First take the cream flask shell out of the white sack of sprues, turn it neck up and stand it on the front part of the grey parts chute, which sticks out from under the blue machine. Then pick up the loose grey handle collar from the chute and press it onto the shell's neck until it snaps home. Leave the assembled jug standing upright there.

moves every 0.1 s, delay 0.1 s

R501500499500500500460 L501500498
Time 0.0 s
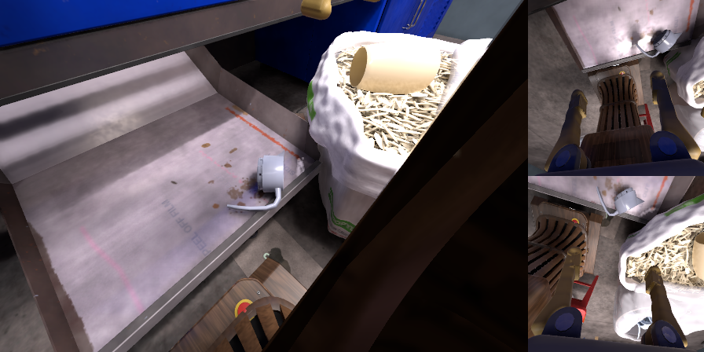C550 R525510320500600500570500572100e547388287 L456499301499600500570500572100e422440233

R502501502500499499460 L501499499
R504503507501498497460
R507507517501496492469
R511513529502493487500
R514517539503491483500
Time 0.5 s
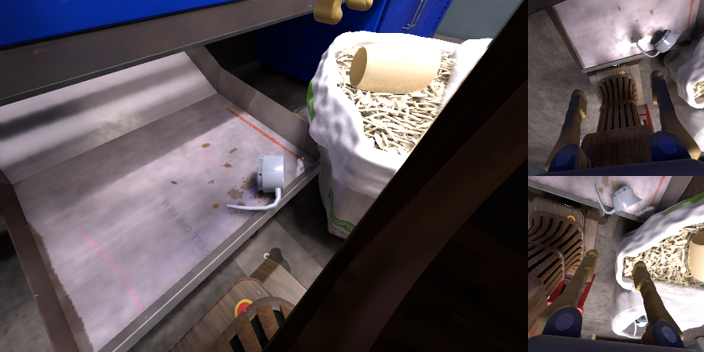C550 R526512323505600500568497573056e544389289 L456499301499600500570500572100e422440233

R517520546503489480500
R518521548504488479500
R519521549504488478500
R520521549504488478500
R521520549504488478500
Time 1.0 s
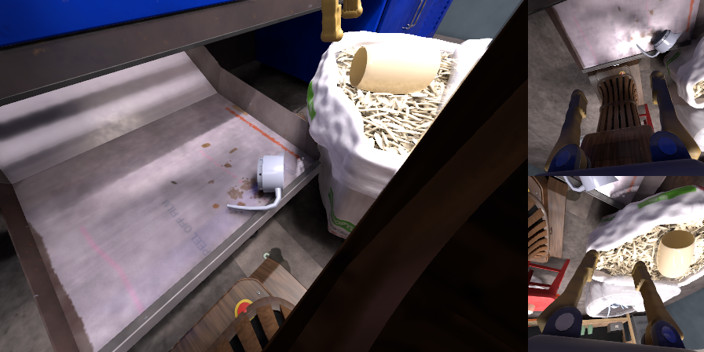C550 R532520342531595507552477582056e525399298 L456499301499600500570500572100e422439233

R522520549504488478500
R522520549504489478500
R522519548504489478500
R522519547504489478500
R523519546504488478500
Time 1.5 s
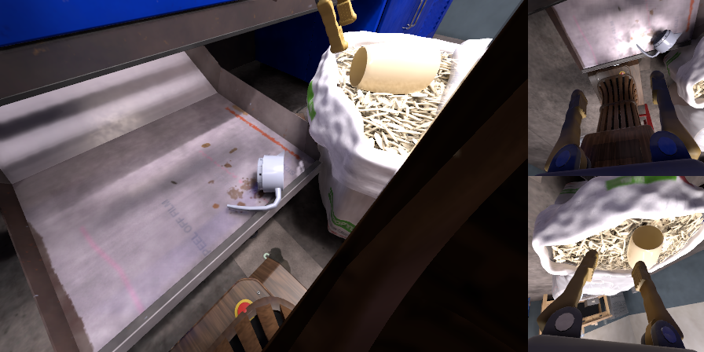C550 R540529362556581517529461587056e507419307 L456499301499600500570500572100e422439233

R523519545503488478500
R523520544503489477500
R523519543503489477500
R522520542503489477500
R522520540503488478500
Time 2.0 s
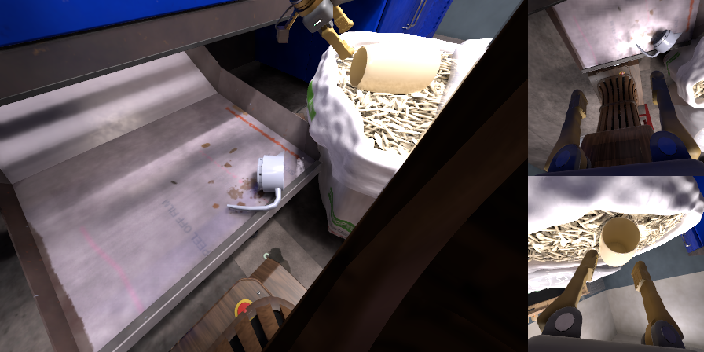C550 R549537380575559530502453588056e498444313 L456499301499600500570500572100e422439233

R522520538503489478500
R522519535503489478500
R519516529502491481500
R514512521501493486500
R509507513501495491500
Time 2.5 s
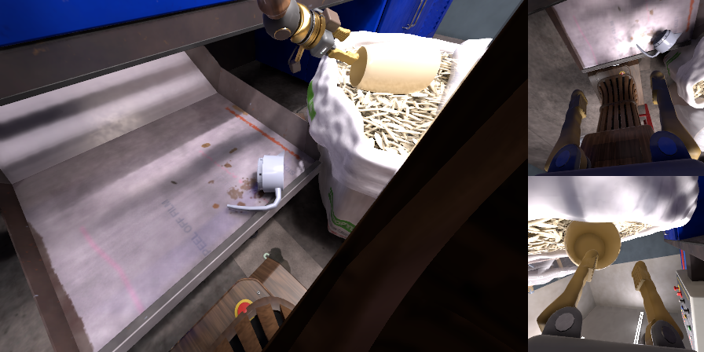C550 R557545395584535542476454586056e499470317 L456499301499600500570500572100e422439233

hold
hold
hold
hold
hold
hold
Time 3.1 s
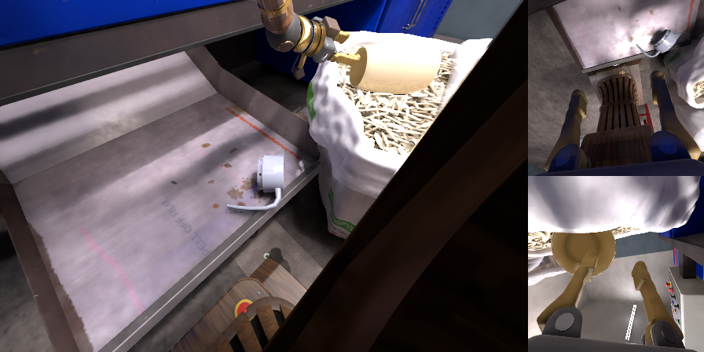C550 R559546397584529545471455584056e501477318 L456499301499600500570500572100e422440233

hold
R502498498
hold
hold
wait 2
R505500500
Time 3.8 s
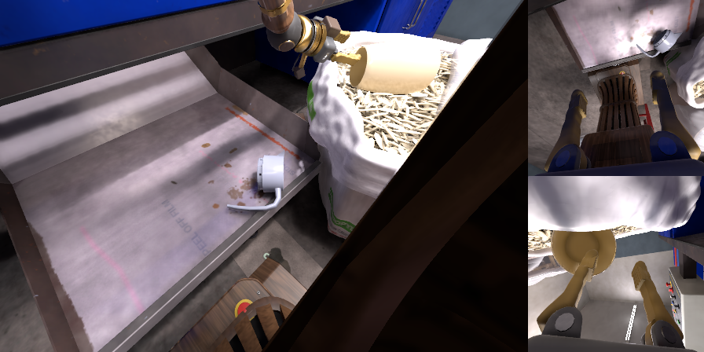C550 R559546397584530545471455584056e501477318 L456499301499600500570500572100e422440233

R510501502
R519503506
R525505509500499500500
R526506511
R524506510
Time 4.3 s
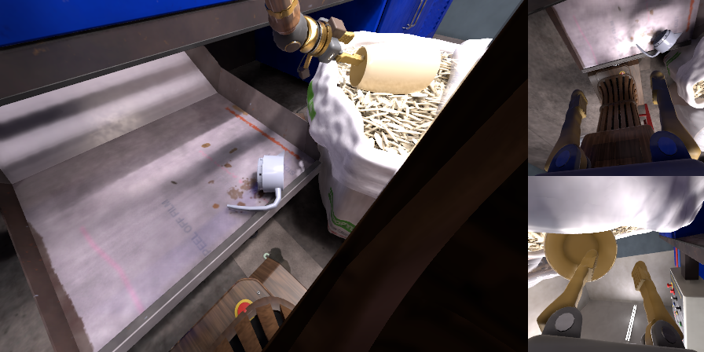C550 R563547399584529545471455584056e503478320 L456499301499600500570500572100e422440233

R517504507
R511503504
R506501502
hold
hold
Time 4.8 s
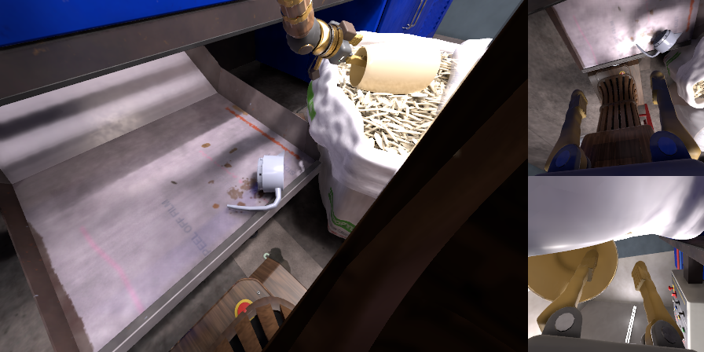C550 R570549403584529545470455584056e508481323 L456499301499600500570500572100e422440233

R501499498500500500460
R501499498500500500460
R501499498500500500460
R501499498500500500460
R500499498500500500477
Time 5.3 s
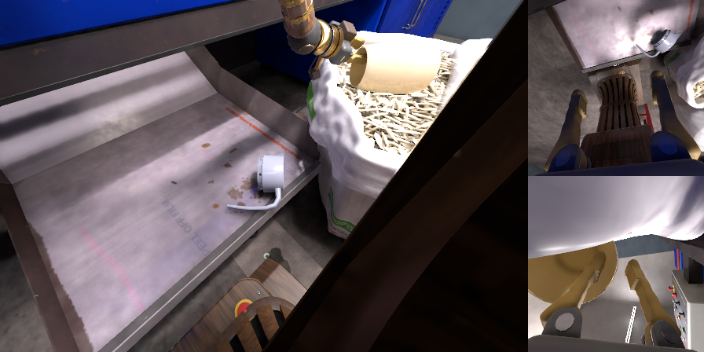C550 R570549403584529545470455584023e508481323 L456499301499600500570500572100e422440233

hold
R500498499
R501496499
R501491498
R501480496
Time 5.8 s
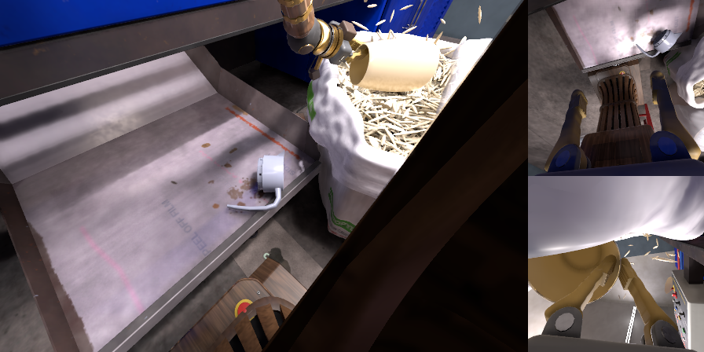C550 R570549403584530545471455584003e508481323 L456499301499600500570500572100e422440233

R500468492
R500457489
R500452486
R500458487
R500468489
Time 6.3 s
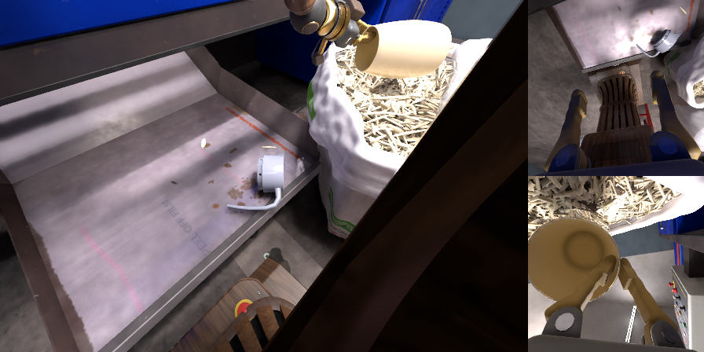C550 R570537400584530546470455584002e503471320 L456499301499600500570500572100e422440233

R501481493
hold
hold
hold
hold
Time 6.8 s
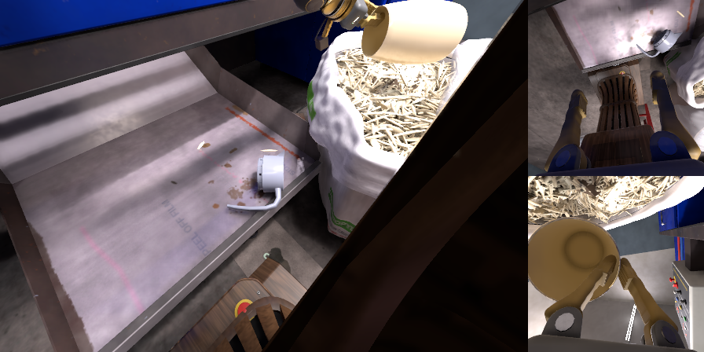C550 R570529398584530545470455584002e499465318 L456499301499600500570500572100e422440233

hold
hold
hold
hold
hold
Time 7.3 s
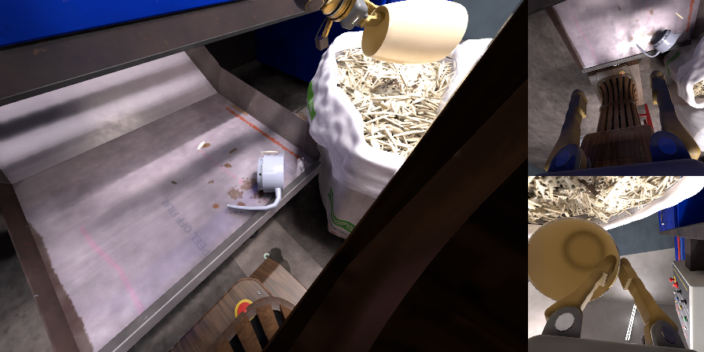C550 R570529398584530545470455584002e499465318 L456499301499600500570500572100e422440233

hold
hold
hold
hold
hold
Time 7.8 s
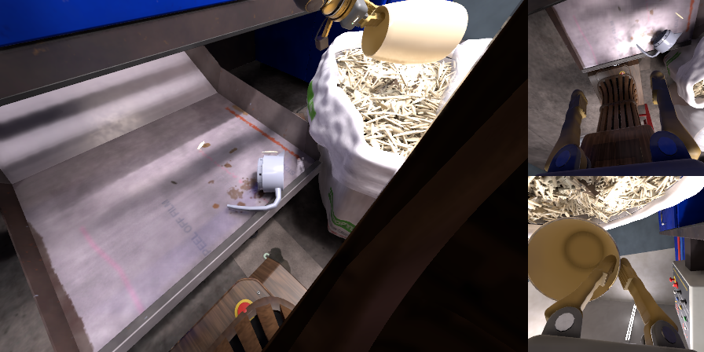C550 R570529398584530545470455584002e499465318 L456499301499600500570500572100e422440233

hold
hold
hold
hold
hold
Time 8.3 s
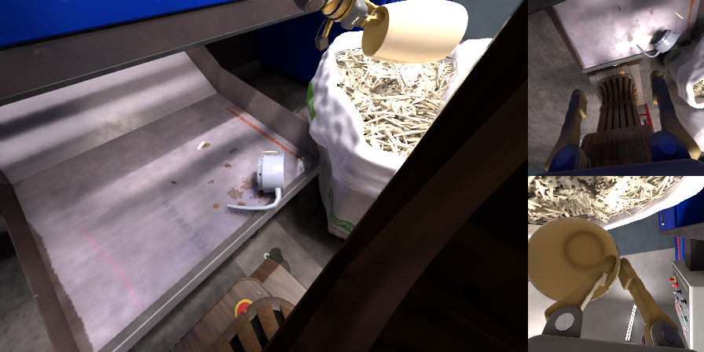C550 R570529398584530545470455584002e499465318 L456499301499600500570500572100e422440233

hold
hold
hold
hold
hold
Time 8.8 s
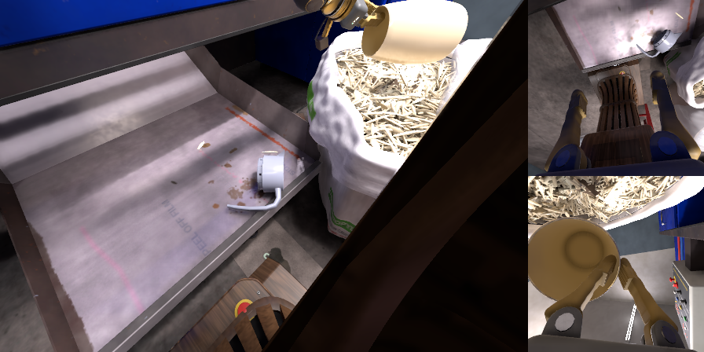C550 R570529398584530545470455584002e499465318 L456499301499600500570500572100e422440233

hold
hold
hold
hold
hold
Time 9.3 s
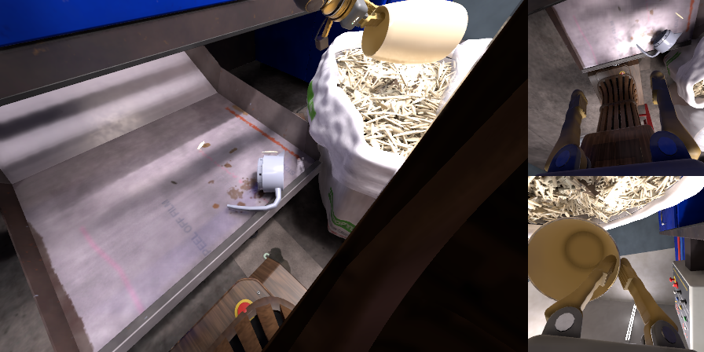C550 R570529398584530545470455584002e499465318 L456499301499600500570500572100e422440233

hold
hold
hold
hold
hold
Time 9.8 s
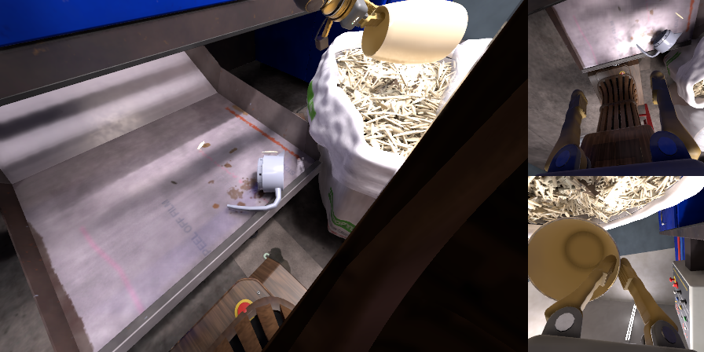C550 R570529398584530545470455584002e499465318 L456499301499600500570500572100e422440233

hold
hold
hold
hold
hold
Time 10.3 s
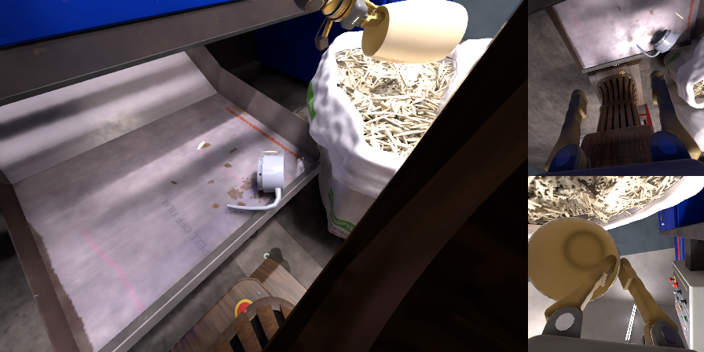C550 R570529398584530545470455584002e499465318 L456499301499600500570500572100e422440233

hold
hold
hold
R497497496499499501500
R491494493497499502500
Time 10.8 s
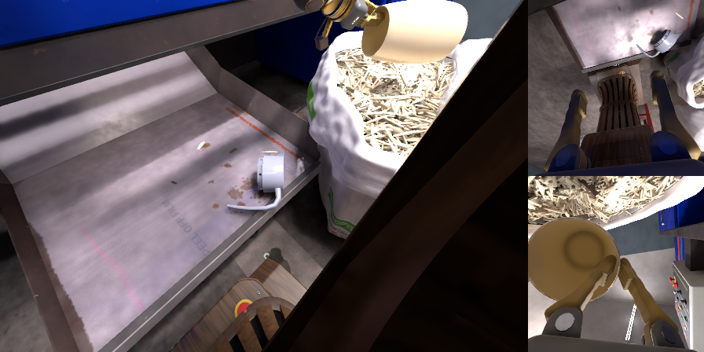C550 R570529398584530545470455584002e499465318 L456499301499600500570500572100e422440233

R479487486493499504500
R468481480488499507500
R457477472484498509500
R449476467481497511500
R443478463480496513500
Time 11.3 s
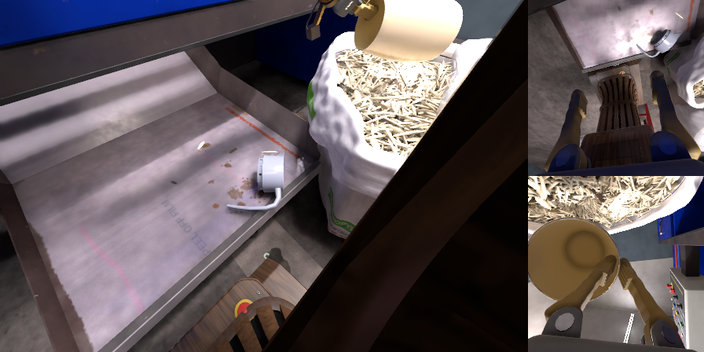C550 R561525392581540543472462588002e497451314 L456499301499600500570500572100e422440233

R440482461479495514500
R439487460480494514500
R439493459480493514500
R439498458480492515500
R438503457480491516500
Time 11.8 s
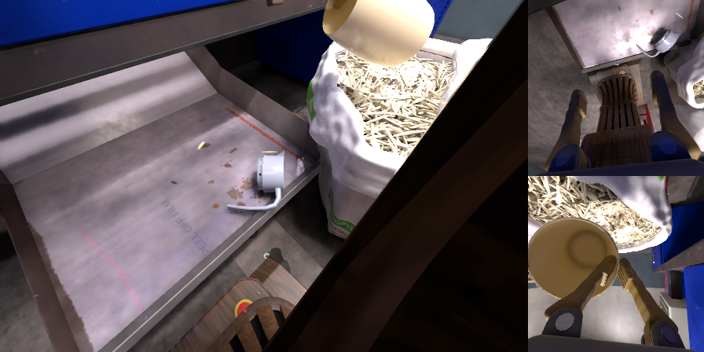C550 R537518377568565534470482594002e501426306 L456499301499600500570500572100e422440233

R438508457481490516500
R439512456482490516500
R440517456483490517500
R441520456484489517500
R441524457485489518500
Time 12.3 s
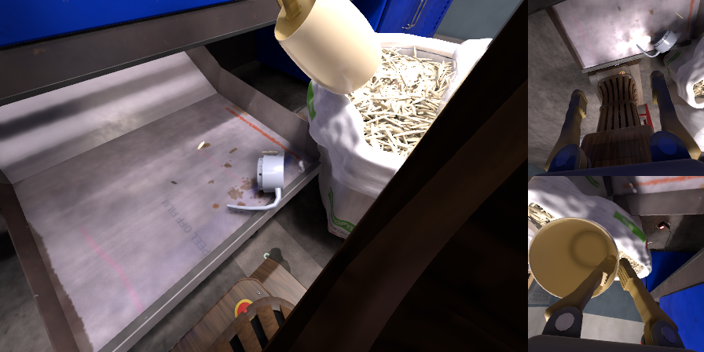C550 R513522361548585523460498592002e508415303 L456499301499600500570500572100e422440233

R442527458486488518500
R443530457487489518500
R445533458488488519500
R446536458489488519500
R447538459489488520500
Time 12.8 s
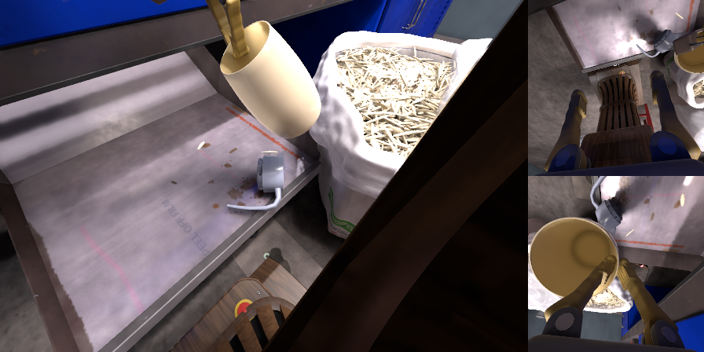C550 R489533344524597511445503584002e509416306 L456499301499600500570500572100e422440233

R449540459490488520500
R450542460491489521500
R451544461492489521500
R452546462493489522500
R454547463494490522500
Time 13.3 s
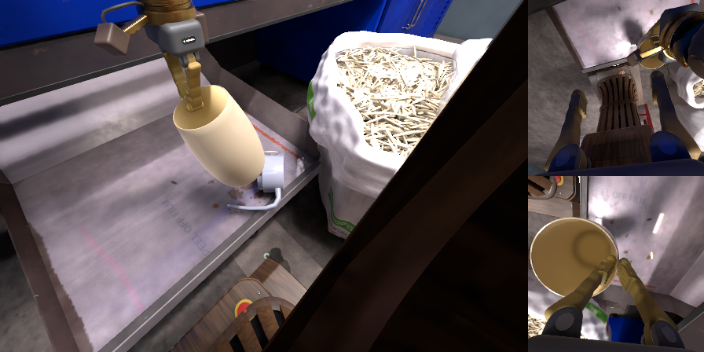C550 R469550328496600500432497573002e507427313 L456499301499600500570500572100e422439233

R457548463495490523500
R460546466496491522500
R466542470496492520500
R474532477497494516500
R483522484498496511500
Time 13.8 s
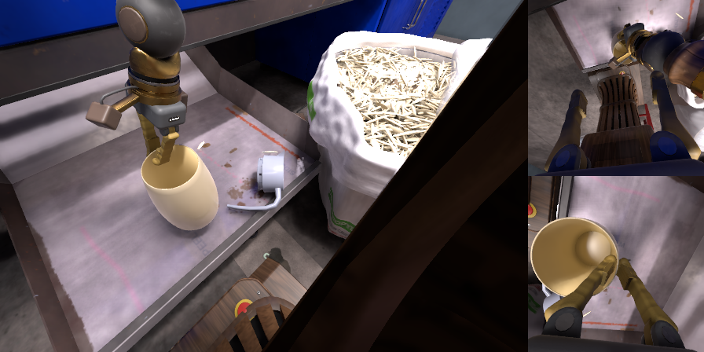C550 R452569314468594490425481564002e503447319 L456499301499600500570500572100e422439233

hold
R497505495
R499501497500500501500
hold
hold
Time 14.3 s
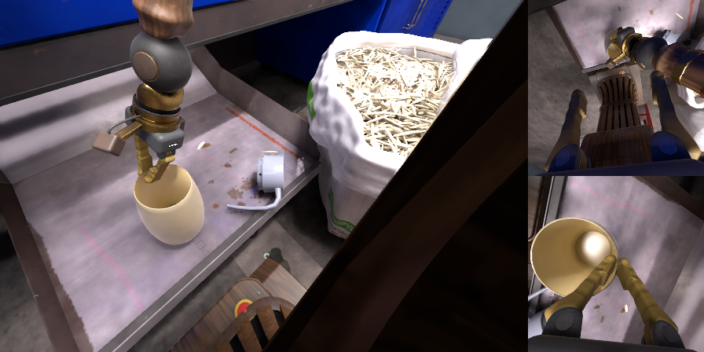C550 R447575311459590487425475562002e503455320 L456499301499600500570500572100e422439233

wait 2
R501500498499500499500
R501503498498500497500
R501507499497500494500
R502510499496500492500
R502511499497500492500
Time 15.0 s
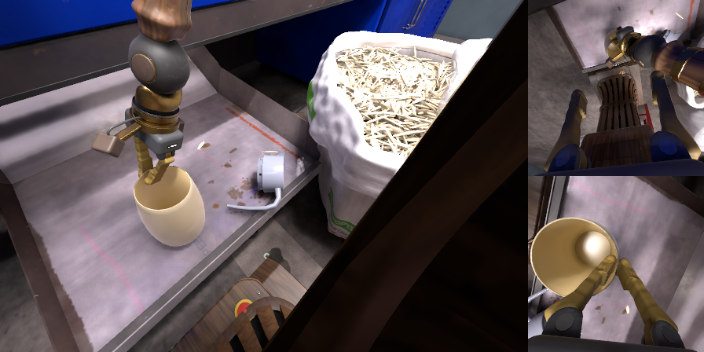C550 R447576311462591486425478562002e503457321 L456499301499600500570500572100e422440233

R501511499
R501510499499500497500
R500508498
R500505499
R501502498500500500534
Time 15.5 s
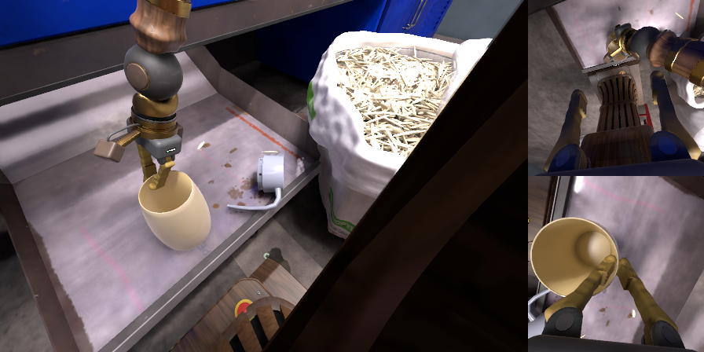C550 R447581311469593483423486563002e503462321 L456499301499600500570500572100e422440233

hold
hold
hold
hold
hold
